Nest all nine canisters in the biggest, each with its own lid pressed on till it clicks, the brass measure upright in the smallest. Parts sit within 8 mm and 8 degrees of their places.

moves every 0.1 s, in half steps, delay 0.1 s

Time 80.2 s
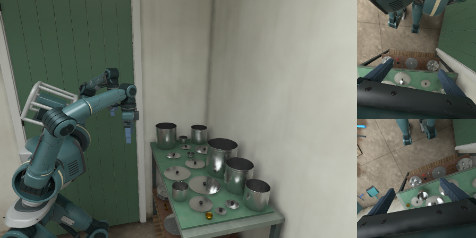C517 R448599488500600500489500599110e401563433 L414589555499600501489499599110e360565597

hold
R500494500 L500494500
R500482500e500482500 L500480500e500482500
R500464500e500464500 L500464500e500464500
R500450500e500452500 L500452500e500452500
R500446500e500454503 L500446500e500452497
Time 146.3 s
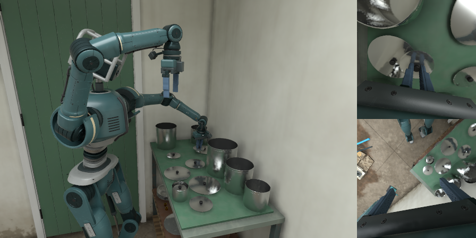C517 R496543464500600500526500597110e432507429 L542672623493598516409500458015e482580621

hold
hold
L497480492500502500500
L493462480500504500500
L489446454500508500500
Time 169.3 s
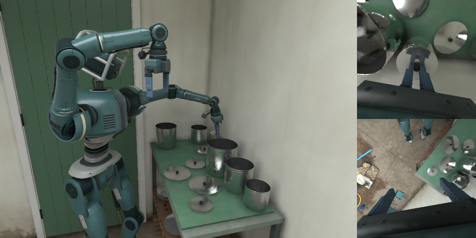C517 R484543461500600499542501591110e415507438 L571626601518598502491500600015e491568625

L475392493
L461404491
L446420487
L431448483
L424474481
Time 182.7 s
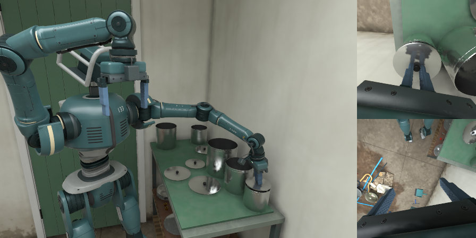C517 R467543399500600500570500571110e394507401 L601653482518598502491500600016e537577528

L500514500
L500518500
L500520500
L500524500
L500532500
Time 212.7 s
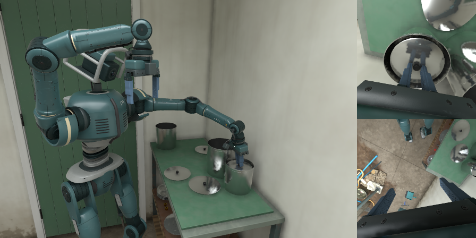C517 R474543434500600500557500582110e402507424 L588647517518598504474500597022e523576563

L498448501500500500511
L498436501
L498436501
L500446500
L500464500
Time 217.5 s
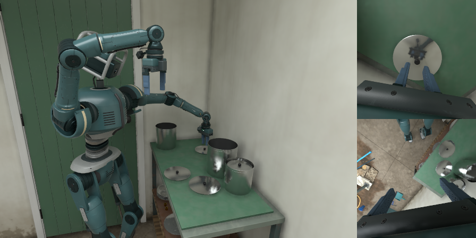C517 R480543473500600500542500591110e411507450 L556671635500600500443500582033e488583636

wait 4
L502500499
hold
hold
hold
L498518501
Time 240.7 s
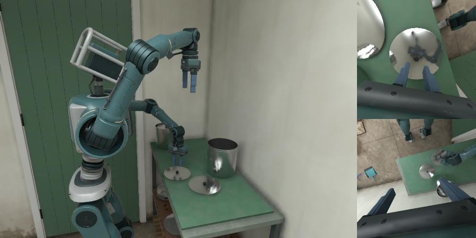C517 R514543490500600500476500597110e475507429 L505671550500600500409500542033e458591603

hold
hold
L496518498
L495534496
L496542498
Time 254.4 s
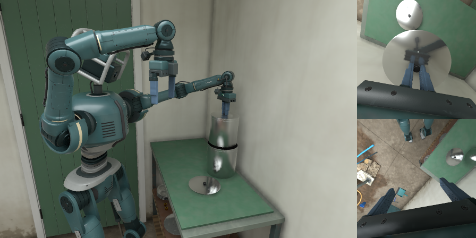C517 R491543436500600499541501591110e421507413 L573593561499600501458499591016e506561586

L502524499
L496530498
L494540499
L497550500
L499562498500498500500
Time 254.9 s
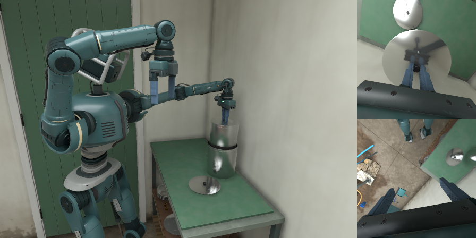C517 R491543436500600499541501591110e421507413 L573606560499600501458499591016e506565589

L496570498
L496576501
L497574500
L497572500
L496564498
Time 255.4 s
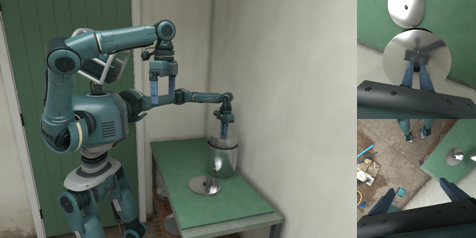C517 R491543436500600499541501591110e421507413 L573625560500600501458499591016e504573591

L496554498
L499540498
L499532498
L497520500
L497516500502500499510
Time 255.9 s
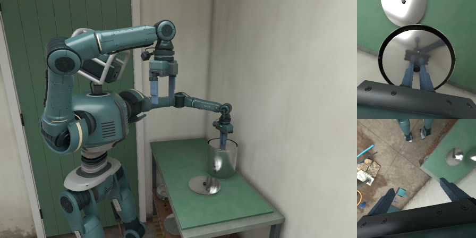C517 R491543436500600499541501591110e421507413 L573638560499600501458499591016e504577591

L497508500502500499505
hold
hold
hold
hold
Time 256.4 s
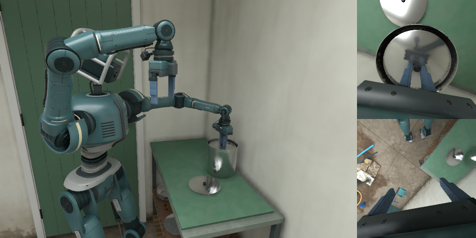C517 R490543436500600500541500591110e421507413 L572639560500600501458499591021e504577591

hold
hold
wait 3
L502500503
hold
hold
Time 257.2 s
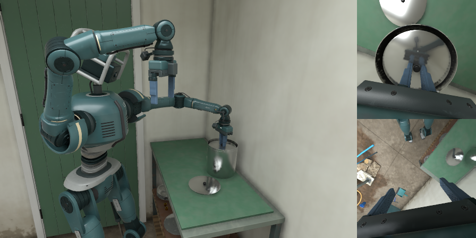C517 R490543436500600500541500591110e421507413 L573640561500600502458499591021e504577591

hold
L500482500
L499466498500500500511
Re500500500 L487452492e494478509
L470452482
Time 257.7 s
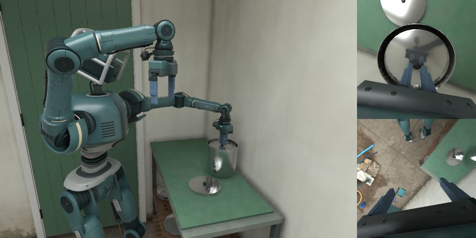C517 R490543436500600500541500591110e421507413 L572634560500600502458499591032e504575592

L447460464498500501500
L427478447
L421502432
L425520424
L436540418
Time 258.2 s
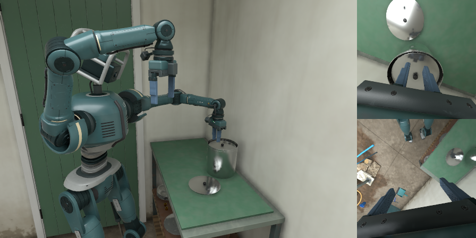C517 R490543436500600500541500591110e421507413 L556629548500600501458499591032e500574597

L446554416
L458568419
L469576424
L479588434e531520458
L484596445
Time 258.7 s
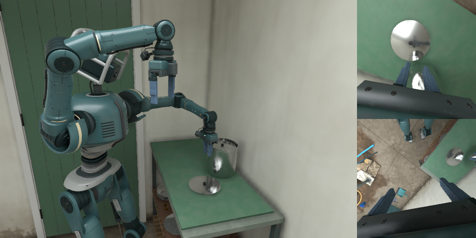C517 R490543436500600499541500591110e421507413 L544648526500600501458499591032e506579589

L492600461
L494598475
L499578488
L499554496
L500526500
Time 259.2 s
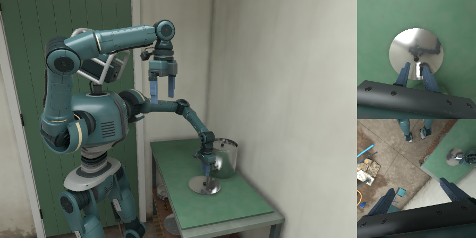C517 R490543436500600499541500591110e421507413 L542670520499600501458499591032e509587582

hold
hold
hold
hold
L502518499
L502538499
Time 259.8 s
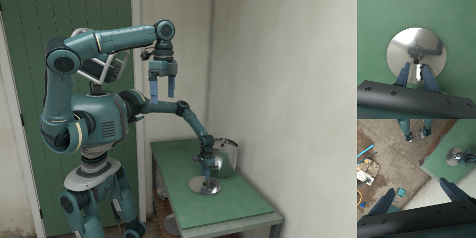C517 R490543436500600500541500591110e421507413 L542672520500600500458500591032e509588581

L500546500500498500500
L500540500
L500532500
L500526500
L501514502
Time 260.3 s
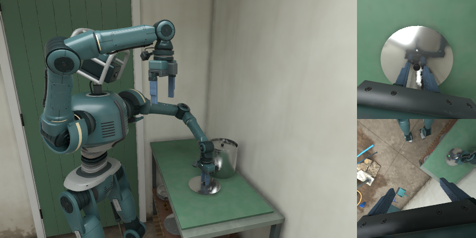C517 R490543436500600500541500591110e421507413 L542681520500600500457500590032e510592579

L500506500
L500504500500500500468
hold
hold
hold
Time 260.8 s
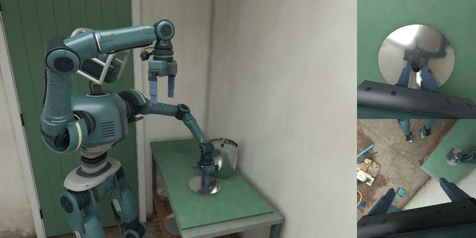C517 R490543436500600499541500591110e421507413 L542682520500600500457500590018e510592578

hold
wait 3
L498486501
L498462501
L502430499
L500408500
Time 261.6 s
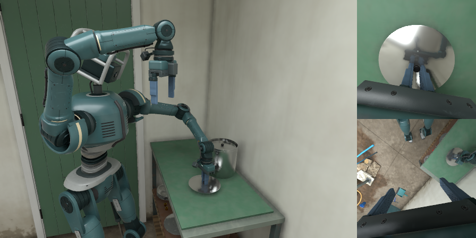C517 R490543436500600500541500591110e421507413 L542675520500600500457500590016e509589581

L499396498
L497394500
L500394500e496458515
L500394500e497456512
L500398500
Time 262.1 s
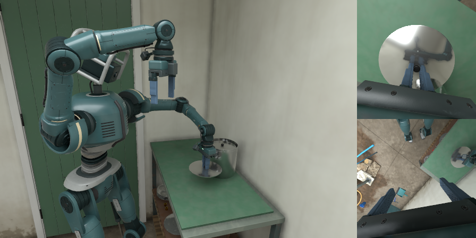C517 R490543436500600500541500591110e421507413 L542647520500600500457500590016e508579586

L500404500498502501500
L503422510
L509440526
L519454550
L530460575
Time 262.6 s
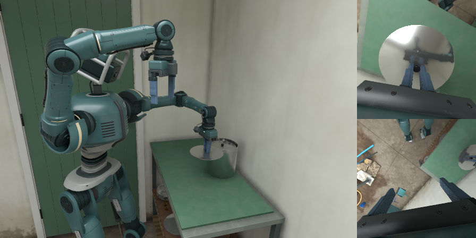C517 R490543436500600500541500591110e421507413 L544629523500600500458500591016e505573590

L534468591
L536476597
L536484597
L539490598
L539498598
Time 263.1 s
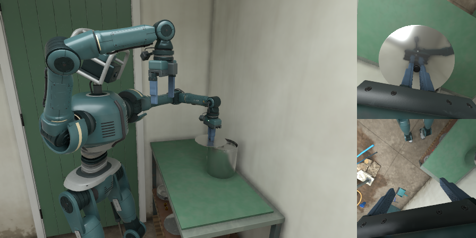C517 R490543436500600500541500591110e421507413 L554623550499600500457500591016e498573599

L537506595
L534516587
L529524573
L517530547
L508528521
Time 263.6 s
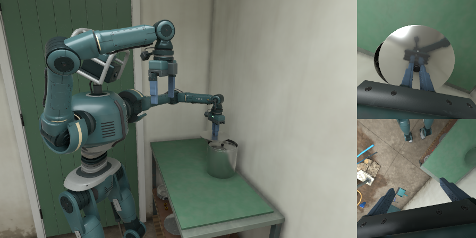C517 R490543436500600500541500591110e421507413 L562626569499600500457500591016e495574602

L502518506
hold
hold
hold
hold
Re500500500 L510494490e509490491
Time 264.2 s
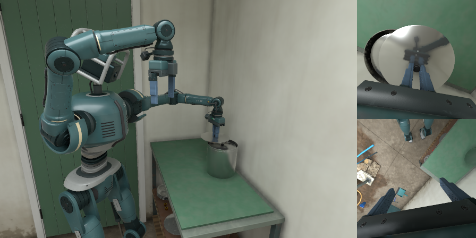C517 R490543436500600500541500591110e421507413 L562630571499600500457500591016e494575602

L521490477
L534490465
L539494459502500499500
L539504462
L529514472
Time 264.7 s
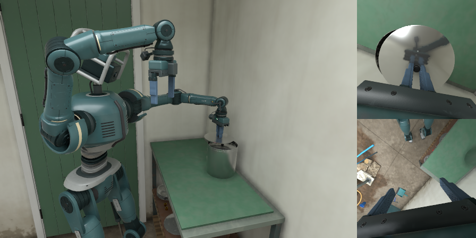C517 R490543436500600499541500591110e421507413 L570628563500600500457499591016e502573594

L515522484
L505520494
L502514499
hold
L500500500
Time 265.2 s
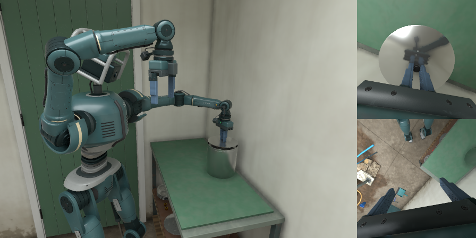C517 R490543436500600499541500591110e421507413 L572632560500600501457499590016e504574591

hold
hold
L500504500
L500510497
L500514497
L500516500
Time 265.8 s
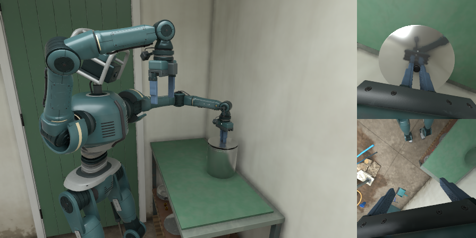C517 R490543436500600500541500591110e421507413 L573635560500600501458499591016e504575591

L501516502
L500522503500500500500
L498530501
L500540503
L500546503
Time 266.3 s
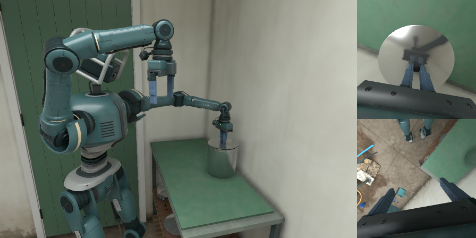C517 R489542436500600500541500591110e421507413 L573635560502600499458502591016e504575592

L500550503
hold
hold
L500532503
L498514501
L498500501
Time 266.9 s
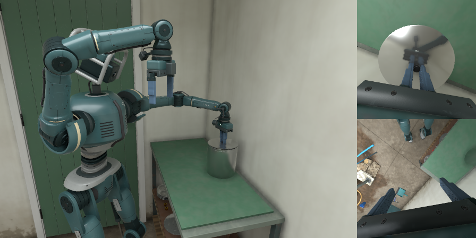C517 R490543436500600500541500591110e421507413 L573635560501600499458501591016e504576592

L498486501
L498484501
hold
hold
hold
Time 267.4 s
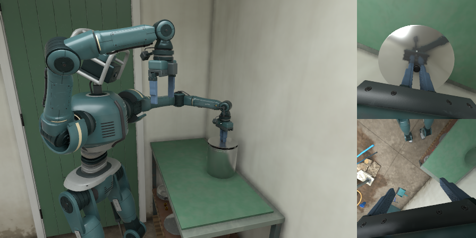C517 R490543436500600500541500591110e421507413 L572633560500600500458500591016e504575592

L501502502
L501506502
L500510503
L500514500
L500518500
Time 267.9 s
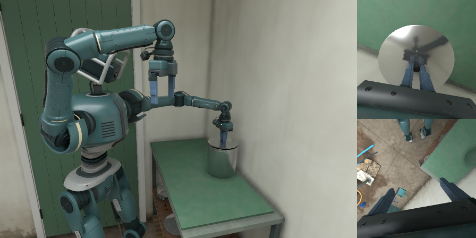C517 R490543436500600500541500591110e421507413 L573635560501600500457500590016e504575592

L500522500500500503500
L498530501
L498540501
L500544503
L500550503
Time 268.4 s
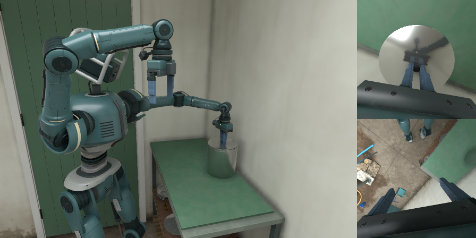C517 R489542436500600500541500591110e421507413 L573635560501600500457500590016e505576591

hold
hold
hold
L498532501
L498514501
L500498500500500503500
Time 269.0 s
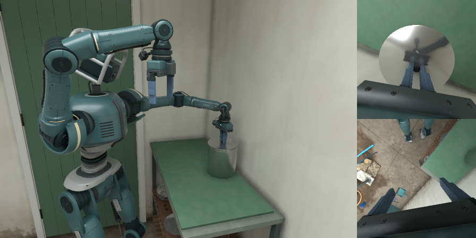C517 R490543436500600500541500591110e421507413 L573635560501600500457501590016e504576592

L499486498
L499484498
L499490498
hold
hold
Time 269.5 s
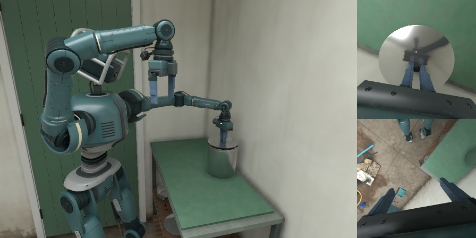C517 R490543436500600499541500591110e421507413 L572633560500600500457500590016e504575592

L500502500
L498506501501502502500
L498510501
L500516500
L501518502
L500522500
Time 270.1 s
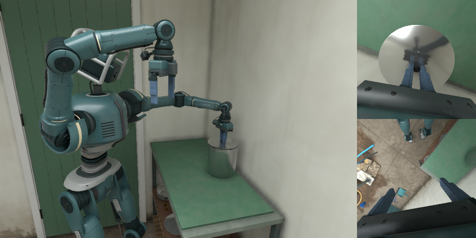C517 R490542436500600500541500591110e421507413 L572635560499600501458499591016e505576591

L501530502
L501540502
L498544501
L500550503
hold
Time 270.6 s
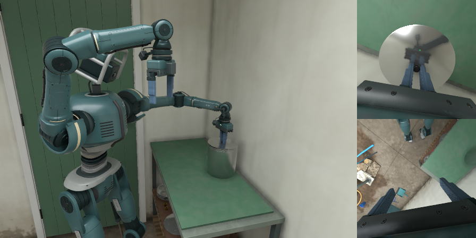C517 R489542436500600500541500591110e421507413 L572635560500600501458500591016e505576591

hold
hold
L498532501
L500514500e498494504
L500498500498500501500
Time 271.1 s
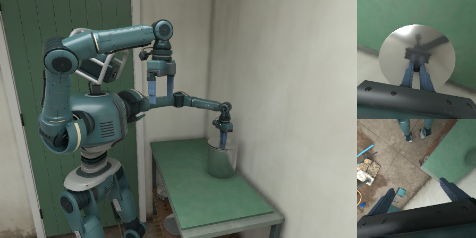C517 R490543436500600500541500591110e421507413 L572636560500600500458500591016e504576591

L500486500
L499480498
L499488498
hold
hold
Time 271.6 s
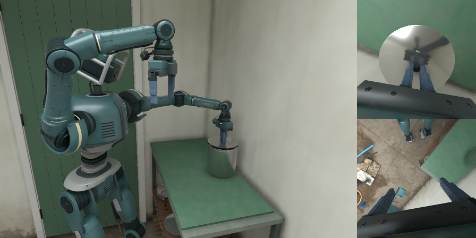C517 R490543436500600499541500591110e421507413 L572633560500600500458500591016e504574591

L501500502497498500500
L501500502496498498500
L501504502496500498500
L500506500
L498506501
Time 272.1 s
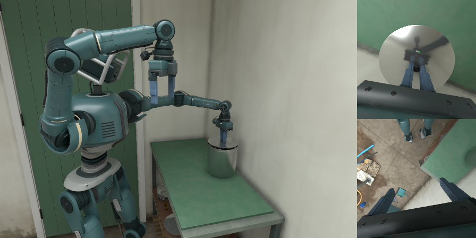C517 R490543436500600499541500591110e421507413 L573634560501600497458503590016e504575592

L500504503
L498504504
hold
L500504503
L500506503504498502500
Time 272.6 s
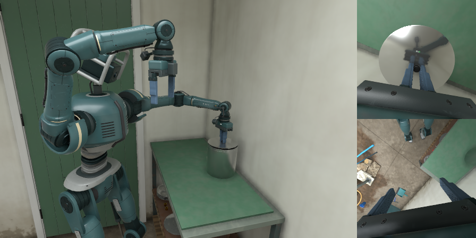C517 R490543436500600500541500591110e421507413 L572634560501600497458503591016e503575593

L500508503
L500508503504500502500
L501508502
L501508502
L501508502
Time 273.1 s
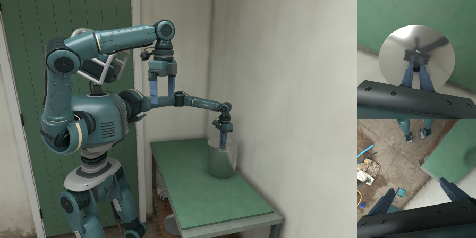C517 R490543436500600500541500591110e421507413 L572636560500600500457500590016e504575591

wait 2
L501514502
L501522502
L501530502
L501536502
L501542502
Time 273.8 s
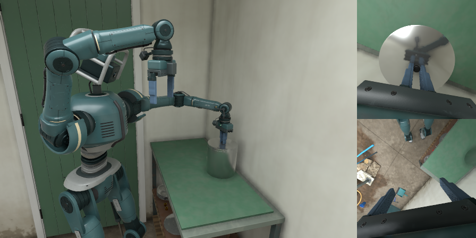C517 R489542436500600500541500591110e421507413 L572636560500600500457500590016e505575591

L501546502
hold
hold
hold
L501534502
L501524502
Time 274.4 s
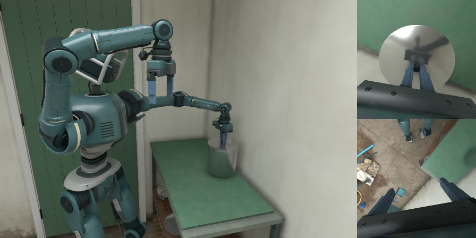C517 R489543436500600500541500591110e421507413 L572636560500600500457500590016e505576591

L501510502
L501500502
L501494502
L501490502
hold
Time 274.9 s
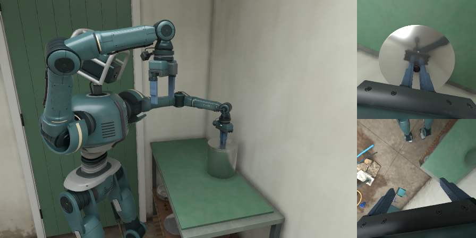C517 R490543436500600500541500591110e421507413 L572636560499600500458500591016e504576591

hold
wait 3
L500490500500500500516
hold
hold
hold
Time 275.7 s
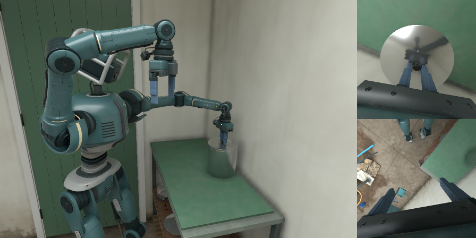C517 R490542436500600500541500591110e421507413 L573634560500600500457500590031e504575591

L500496500
L499482498
L494464499
L487452499
L473444497500500500518
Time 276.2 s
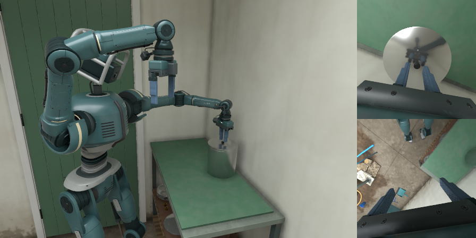C517 R490543436500600500541500591110e421507413 L572628560499600500457500590032e504573592

L451440494
L430442492
L419450490
L415458488
L417466488
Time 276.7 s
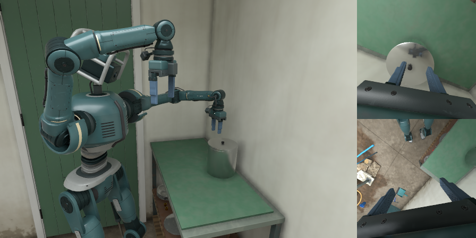C517 R490543436500600500541500591110e421507413 L555614558500600500457500590050e495571602

L429474490
L447482492
L469492495
L486498498
hold
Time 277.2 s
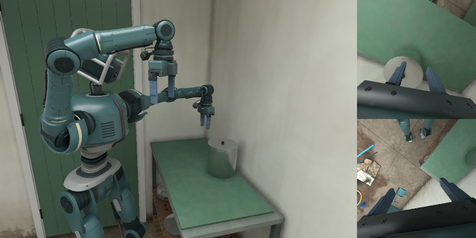C517 R490543436500600500541500591110e421507413 L543610557500600500457500590050e489571607

L500500500
hold
hold
hold
hold
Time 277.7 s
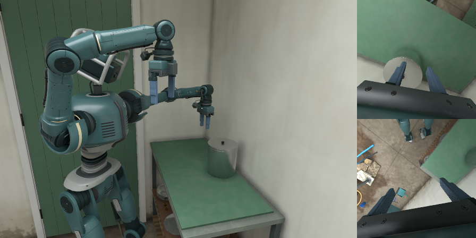C517 R490543436500600500541500591110e421507413 L543610557500600500457500590050e489571607

hold
hold
hold
